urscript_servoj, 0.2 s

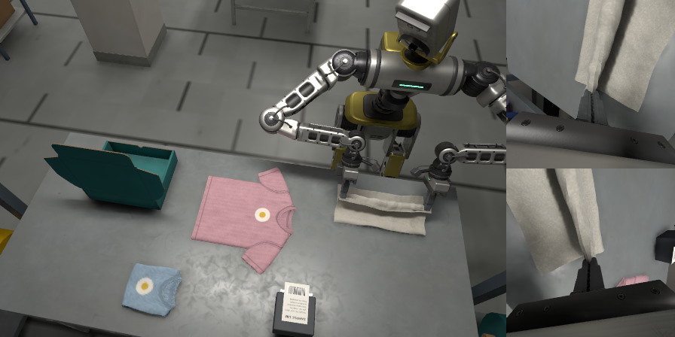R joints 55 49 -86 136 27 -89 -3, 369 -150 73, 52 -1 -86, 86 -2 52, 2. L joints 74 47 -105 134 31 -81 6, 374 143 73, 51 -1 -86, -86 2 -51, 2. Torso joints 427. Base. Camera 1023 -381 1207, -53 -8 -84, -15 99 0
servoj([0.9645, 0.8537, -1.5076, 2.3659, 0.4694, -1.5473, -0.0480]) # right
rq_move(251) # right
servoj([1.2895, 0.8198, -1.8368, 2.3454, 0.5487, -1.4144, 0.1043]) # left
rq_move(251) # left
set_torso([0.427])
set_base([0.000, 0.000, 0.0000])

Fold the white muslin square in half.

servoj([0.9157, 0.8498, -1.5524, 2.3811, 0.3600, -1.5504, -0.0104]) # right
rq_move(255) # right
servoj([1.2539, 0.8166, -1.9001, 2.3687, 0.4247, -1.4230, 0.1701]) # left
rq_move(252) # left
set_base([0.000, 0.000, -0.0003])
